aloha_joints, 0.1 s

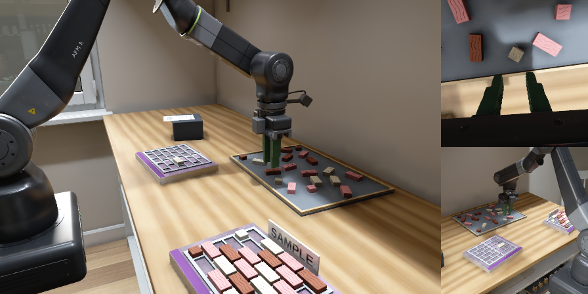R joints 1 46 75 1 57 6, 625 -68 73, 3 1 -100, -11 -99 -1, 28. Torso joints 394. Base. Camera 191 -702 370, 40 86 -32, 90 -43 -2
[0.009, 0.808, 1.309, 0.010, 0.995, 0.098, 0.26, 0.394, 0.000, 0.000, 0.000]

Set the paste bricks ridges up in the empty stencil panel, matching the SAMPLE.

[0.074, 0.895, 1.163, 0.003, 1.062, 0.081, 0.26, 0.394, 0.000, 0.000, 0.000]
